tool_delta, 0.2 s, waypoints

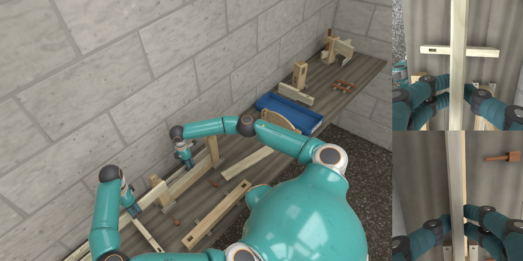R -204 1075 799, -1 100 0, 69 0 -73, 7, tips 0 -12 145, 12 12 146, -12 12 146. L -374 919 495, 0 100 0, -68 0 74, 7, tips 0 12 145, 12 -12 146, -12 -12 146. Base. Camera 1219, -10 72 69, 99 14 0

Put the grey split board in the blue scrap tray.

R500500481499500501493t500513495i500490497m500489496 L499500499500500500493t500487494i500510496m500511495 B500500500
